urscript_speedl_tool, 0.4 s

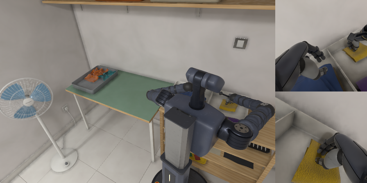R 698 1079 1174, -6 97 24, 56 -17 81, 11, tips 15 33 125, 21 60 125, 4 60 125, -13 60 121, -28 62 109. L 455 918 1147, 41 90 14, -56 37 -74, 21, tips 15 -29 124, 24 -65 125, 6 -65 125, -10 -41 66, -22 -39 59. Base. Camera 1880, -6 60 80, 100 9 0

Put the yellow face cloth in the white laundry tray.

speedl(in_tool([0.000, -0.001, 0.012, 0.00, 0.00, 0.00]), a=5) # right
rq_move(227) # right
set_thumb([0.000, 0.004, -0.002]) # right
set_index([0.000, 0.000, 0.000]) # right
set_middle([0.000, 0.000, 0.000]) # right
set_ring([0.000, 0.000, 0.000]) # right
set_little([0.000, 0.000, 0.000]) # right
speedl(in_tool([0.000, 0.000, 0.000, 0.00, 0.00, 0.00]), a=5) # left
rq_move(200) # left
set_thumb([0.000, 0.000, 0.000]) # left
set_index([0.000, 0.000, 0.000]) # left
set_middle([0.000, 0.000, 0.000]) # left
set_ring([0.000, 0.000, 0.000]) # left
set_little([0.000, 0.000, 0.000]) # left
set_base([0.000, 0.000, 0.000])
